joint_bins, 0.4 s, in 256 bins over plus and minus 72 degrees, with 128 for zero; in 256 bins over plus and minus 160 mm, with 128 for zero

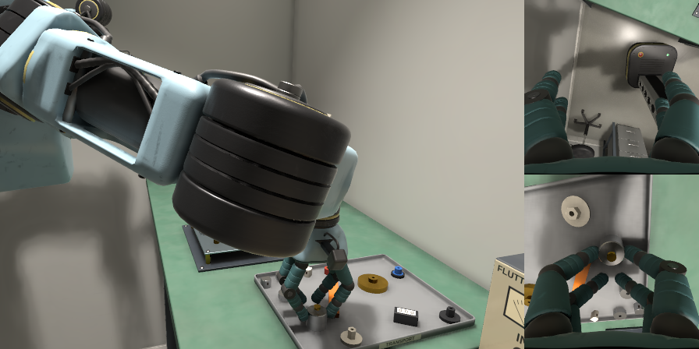R joints 48 73 -67 118 -108 80 67, 390 -305 30, 0 0 -100, -92 40 0, 24, tips 19 -20 131, 19 20 131, -19 12 128, -19 -12 128. L joints 118 103 -88 133 -74 115 -56, 281 381 273, 0 0 -100, 0 -100 0, 112, tips 19 66 131, 19 -66 131, -19 -66 131, -19 66 131. Torso joints 685. Base. Camera 11 -693 373, 57 78 -26, 81 -58 2

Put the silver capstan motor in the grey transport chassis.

136 118 132 131 131 142 134 22 128 130 128 128 126 129 128 126 128 128 130 128 128 128 128 128 128 128 128 255 128 128 128 128 128 128 128 128 128 128 128 128 128 128 128 128
